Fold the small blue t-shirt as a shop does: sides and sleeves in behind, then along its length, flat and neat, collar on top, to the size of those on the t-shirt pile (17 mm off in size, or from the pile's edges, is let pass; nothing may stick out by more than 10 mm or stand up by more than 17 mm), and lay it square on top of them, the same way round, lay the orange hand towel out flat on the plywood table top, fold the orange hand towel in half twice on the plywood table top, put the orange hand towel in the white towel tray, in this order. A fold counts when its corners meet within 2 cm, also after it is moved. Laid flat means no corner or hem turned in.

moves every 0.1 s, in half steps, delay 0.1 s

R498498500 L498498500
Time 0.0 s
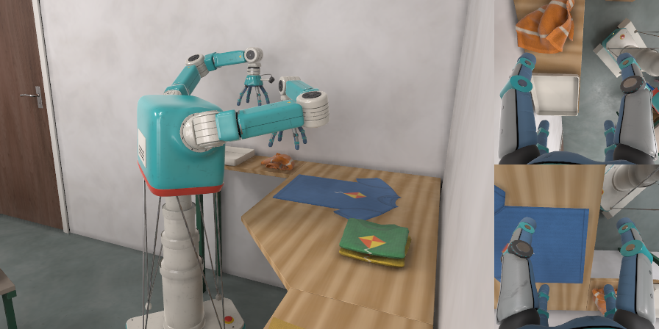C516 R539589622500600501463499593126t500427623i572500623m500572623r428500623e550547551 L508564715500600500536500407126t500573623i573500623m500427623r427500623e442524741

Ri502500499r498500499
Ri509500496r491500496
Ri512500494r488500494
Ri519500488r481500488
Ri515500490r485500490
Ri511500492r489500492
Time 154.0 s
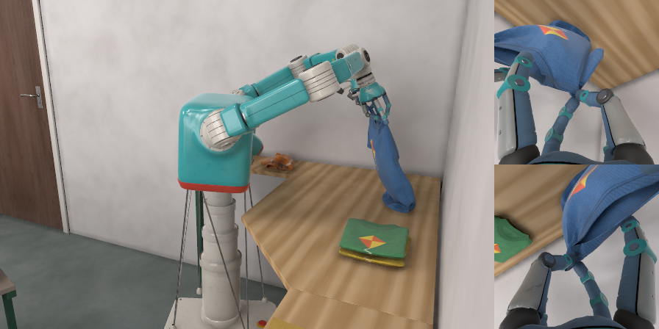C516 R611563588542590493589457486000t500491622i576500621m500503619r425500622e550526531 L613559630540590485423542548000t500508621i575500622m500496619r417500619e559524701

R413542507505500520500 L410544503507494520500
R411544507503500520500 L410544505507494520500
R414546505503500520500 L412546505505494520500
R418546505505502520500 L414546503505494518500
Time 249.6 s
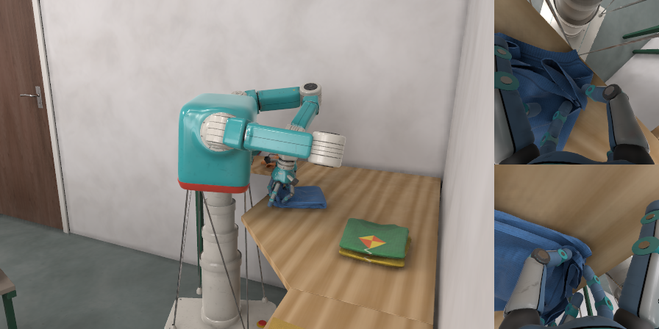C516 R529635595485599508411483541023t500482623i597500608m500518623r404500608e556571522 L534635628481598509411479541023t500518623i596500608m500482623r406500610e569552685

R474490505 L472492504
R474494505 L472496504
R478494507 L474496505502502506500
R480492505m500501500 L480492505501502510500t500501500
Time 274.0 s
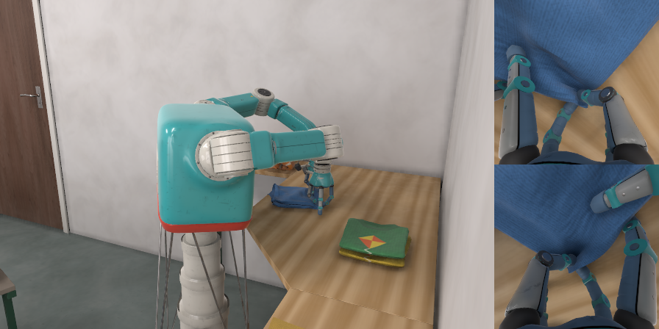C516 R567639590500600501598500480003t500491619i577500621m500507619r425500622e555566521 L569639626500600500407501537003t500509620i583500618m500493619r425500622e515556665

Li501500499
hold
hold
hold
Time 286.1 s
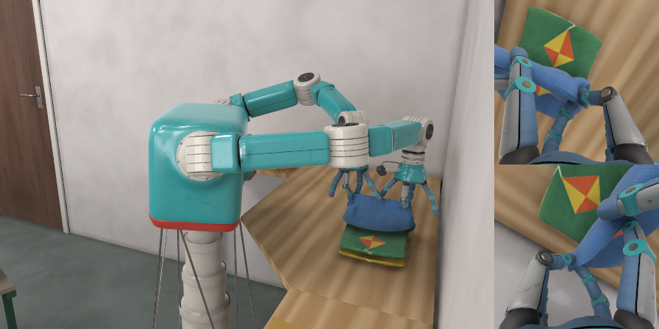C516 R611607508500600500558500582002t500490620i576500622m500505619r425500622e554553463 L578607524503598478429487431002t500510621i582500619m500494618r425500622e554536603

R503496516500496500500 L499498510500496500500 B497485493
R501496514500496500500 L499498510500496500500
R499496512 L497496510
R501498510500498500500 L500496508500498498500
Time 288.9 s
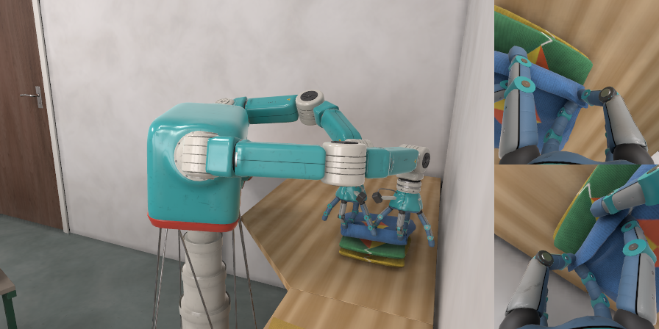C516 R605624496494599491555511582002t500490620i576500622m500505618r425500622e552562456 L571624511492599491431488429002t500510621i583500619m500495618r425500622e554550582

hold
R493508488 L493508488
R487518475498500500500 L489518477
R487522473 L487522473
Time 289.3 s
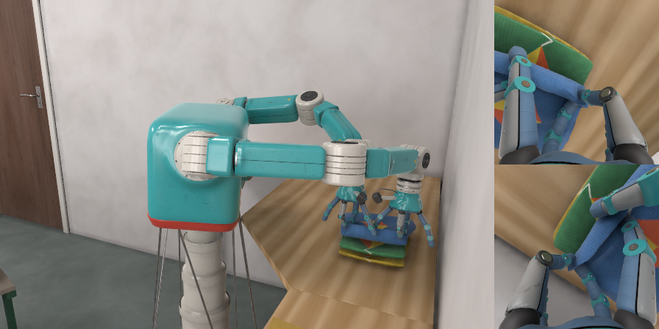C516 R604625496494599490555512582002t500490620i576500622m500505618r425500622e552562455 L571625510492599491431488429002t500510621i583500619m500495618r425500622e554551581

R489518479 L489520479
R493510488 L493512490e498522492
R496506492 Lm500525480e506532506
R498506496500500502500e500498500 L496504498e507540510
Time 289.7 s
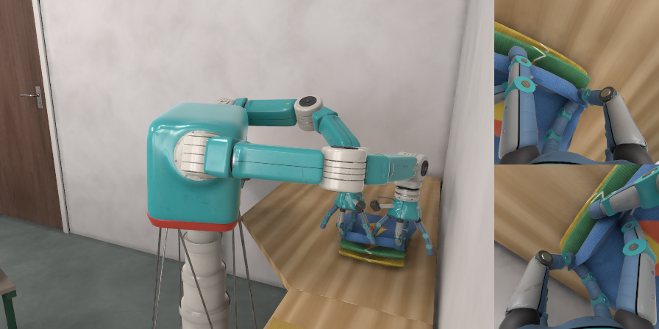C516 R603628492494599490556512582002t500489620i576500622m500505618r425500622e551564451 L570628506492599491431488428002t500510621i583500619m500495617r425500622e552554577

Li502500498e507542510
R496502498t500517489i503500499m500480485r497500498 L496502500t500483488i504500498m500520485r496500498
R494502498t500505496i510500495m500495497r488500494 L492502502t500495496i507500495m500505497r489500494
R494502498t500494501i518500489m500512504r485500491 L492502502t500507501i512500491m500489504r486500492
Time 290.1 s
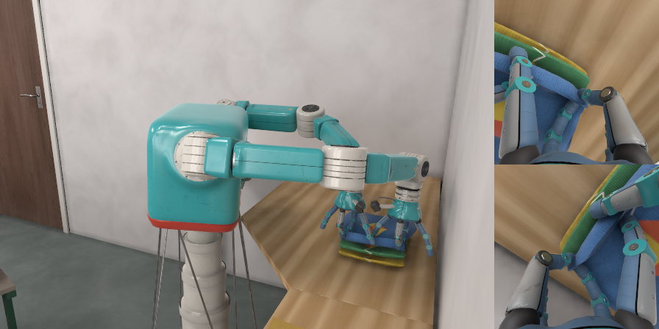C516 R602628492493599490556512582002t500489621i577500621m500504618r424500621e551563451 L569628506492599491431488429002t500510621i584500618m500495617r423500621e554561580

R494502500t500491502i515500490m500516505r489500493 L494502502t500509502i509500493m500484506r488500493
Rt500492503i512500491m500519507r491500493 Lt500509502i506500495m500481507r489500492
R496500502t500493502m500519507r491500493 L498498502t500506502i505500496m500481507r491500493
R494498496t500498501m500519507r493500495 L496496496t500502500m500482506
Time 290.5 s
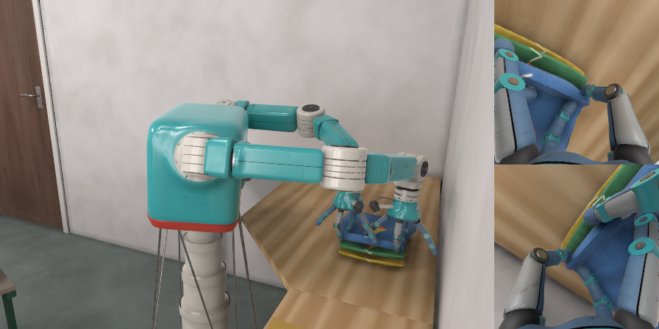C516 R602628491493599490556512582018t500480623i594500610m500511619r409500613e551563450 L568629506492599491431488429019t500520623i593500611m500488619r409500613e554561580

R491494485t500501500m500520507 L493494486t500499500m500482506
R487496477m500520506 L489494477500500502500m500483505
R487498475498500502500m500517505 L489496475498500504500m500486504
R489498477496500504500m500513504 L491498477
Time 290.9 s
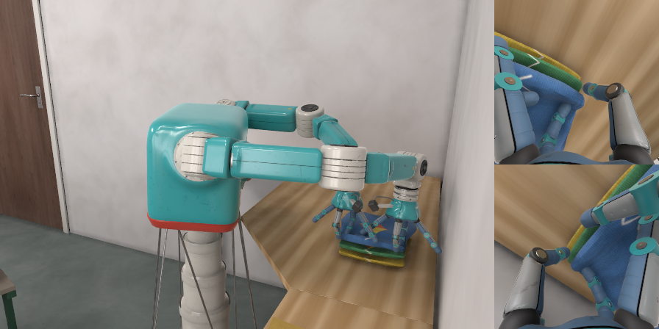C516 R600627489493599490555512582029t500479624i596500609m500522623r404500609e550562447 L567627503491599491431487429031t500521623i596500609m500477623r404500609e553560577

R493498482494500504500m500508503 L493496482496500504500m500495502
R495494486m500503502 L493490488m500500502
R499490490m500498501 L490484493m500504501
R498482496m500494500 L484474501m500507500
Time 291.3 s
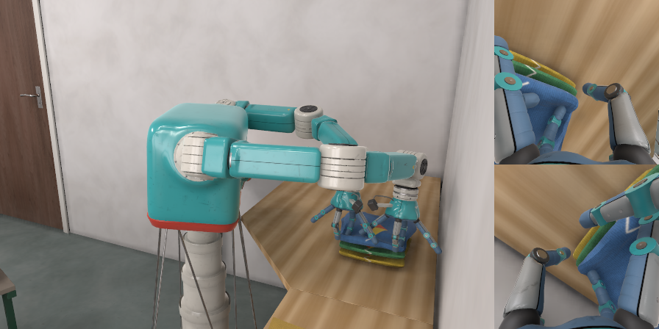C516 R599625485492599488555515582040t500480624i596500609m500533626r404500609e549560444 L565626500489599489432485429039t500520623i596500609m500468626r404500609e552560575

R498470498m500492499 L475466509m500509498
R496466500m500491498 L467464514500502498500m500508498
R496470500m500492497 L461470516500506496500m500506498
R492474496504498496500 L455476521502512494500m500504498
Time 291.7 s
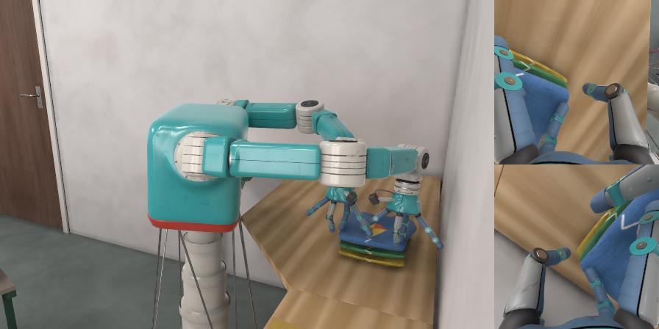C516 R598621484492599487555515582033t500480624i596500609m500526626r404500609e548558444 L560620501490599489431485429031t500520623i596500609m500476625r404500609e553556578

R488476491508494494500 L448478531502518492500
R485480487508492494500 L448482537505522488500
R483484487508490494500t500499500 L456486540505524488500t500501500m500499500
R481488485506488496500 L468488540504526492500m500499500
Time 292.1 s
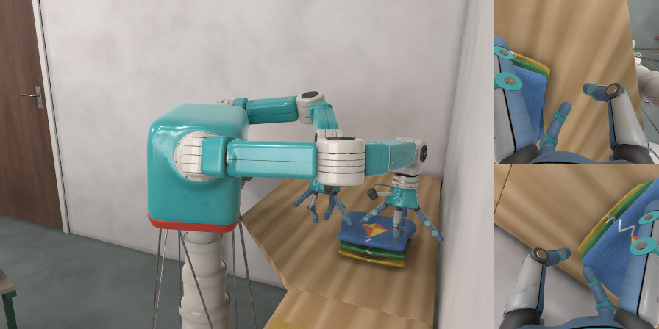C516 R596616483496600492552509585028t500480624i596500609m500521623r404500609e545556437 L549616509496600492421492440027t500520623i596500609m500480623r404500609e555548585

R479490483506488498500m500501500 L478490541502526496500
R477490483506484498500t500499500 L484492541502526496500t500501500m500499500
R475492483504480498500 L486494541504526496500m500499500
R473494480504478498500t500498500m500501500e478492469 L490494541504528496500t500502500m500498500
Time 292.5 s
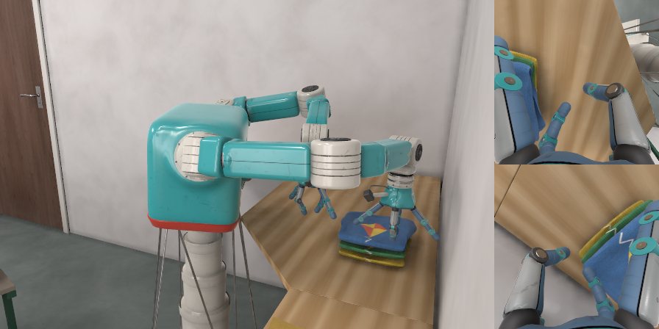C516 R593614479498600496544504590029t500479624i596500609m500521623r404500609e542555431 L545614517498600494411496454029t500521623i596500609m500479623r404500609e556546590

R471494478504476500500t500499500e476488469 L494494544504528496500t500501500m500499500
R469494476504472500500t500498500m500502500 L498494544504528498500t500502500m500498500
R467496474504470500500t500499500m500501500 L501496544504530500500
R473496478502474500500m500502500 L506496536504526500500
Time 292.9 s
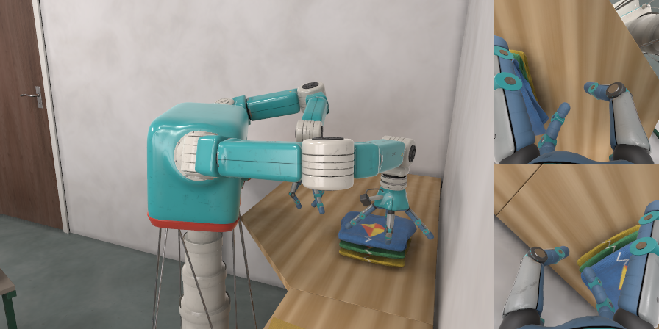C516 R587614475499600498527502596032t500477624i596500609m500522623r404500609e536553424 L544614526500600497404499474032t500523623i596500609m500477623r404500609e557544597

R479496483502478500500 L506498528504522498500m500499500
R485496489502486500500 L505498518502514498500
hold
hold
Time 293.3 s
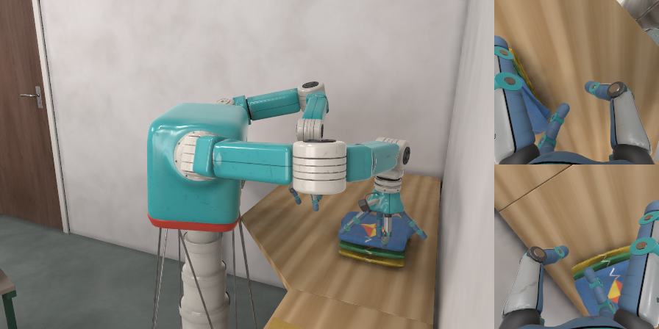C516 R582613471500600500511500599034t500476624i596500609m500524623r404500609e532553419 L545613532500600500401500490035t500524623i596500609m500476623r404500609e558544603

hold
B500500507
B500500522
R500496502 L498496502 B500500541
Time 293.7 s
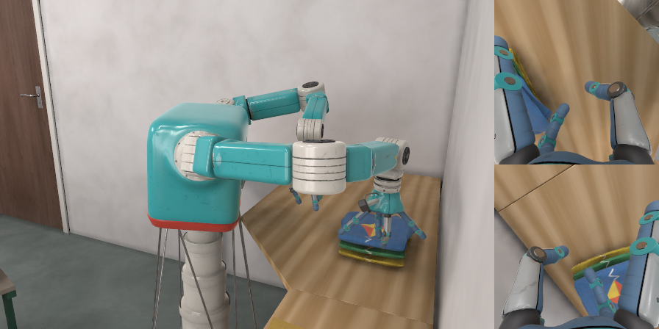C516 R583613472500600500510500600035t500476624i596500609m500524623r404500609e535553420 L546614533500600500401500489035t500524623i596500609m500476623r404500609e556544604

B500501553
R502498502 B500503553
B500505546
B500507530
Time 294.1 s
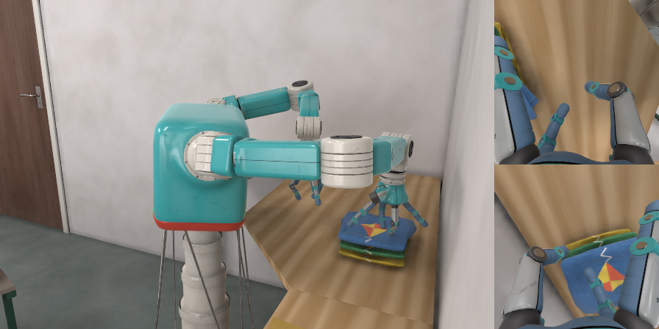C516 R592613489500600500495500600035t500476624i596500609m500524623r404500609e553553430 L546613544500600500403500474035t500524623i596500609m500476623r404500609e546544616

L498498500 B500509512
R496498496 L496498498
R494496496500500498500
hold
